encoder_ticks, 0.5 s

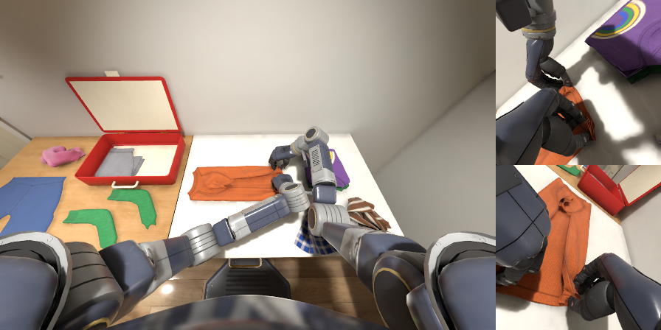R joints 6 39 0 54 37 -89 -85, 555 -142 778, 1 0 -100, 17 98 0, 11, tips 15 32 125, 21 59 126, 4 57 125, -13 58 121, -27 58 109. L joints -39 30 -29 69 -22 -80 67, 430 -155 778, 4 0 -100, -100 0 -4, 12, tips 15 -31 125, 21 -58 126, 4 -58 125, -12 -56 122, -28 -60 109. Torso joints 579. Base. Head 0 54. Camera 105 0 1430, 58 0 -81, 0 -100 0
2116,2487,2042,2663,2474,1034,1079,11,15,32,125,21,59,126,4,57,125,-13,58,121,-27,58,109,1604,2387,1721,2838,1794,1141,2816,12,15,-31,125,21,-58,126,4,-58,125,-12,-56,122,-28,-60,109,579,0,0,2048,2049,2667

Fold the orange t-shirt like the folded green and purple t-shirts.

2113,2487,2042,2658,2472,1038,1080,0,15,43,124,21,47,124,4,47,125,-13,49,121,-27,49,109,1605,2389,1722,2832,1798,1143,2813,0,15,-38,124,21,-46,125,4,-48,125,-12,-47,121,-28,-49,109,578,0,0,2048,2050,2667
